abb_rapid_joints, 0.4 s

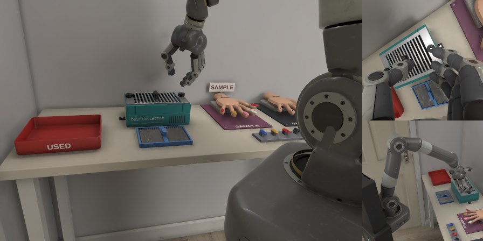R joints 20 12 -4 111 -7 36 122, 598 -240 178, 40 -18 -90, -86 -41 -30, 35, tips 0 -30 175, 30 28 178, 0 28 178, -30 28 178. Torso joints 635. Base. Camera 31 415 347, 60 -71 -37, -75 -66 6
MoveAbsJ [20.4,12.1,-4.3,111.4,-6.9,35.7,122.1], vmax, fine, tool0;
g_MoveTo 34.7;
Set_thumb [0.0,-30.3,175.4];
Set_index [30.3,27.7,177.6];
Set_middle [0.0,27.7,177.6];
Set_ring [-30.3,27.7,177.6];
Set_torso [634.5];
Set_base [0.0,0.0,0.0];

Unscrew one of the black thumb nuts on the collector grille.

MoveAbsJ [15.5,21.9,-13.3,97.2,-6.7,55.2,152.9], vmax, fine, tool0;
g_MoveTo 35.8;
Set_thumb [0.0,-30.5,175.6];
Set_index [30.3,28.7,177.7];
Set_middle [0.0,28.7,177.7];
Set_ring [-30.3,28.7,177.7];
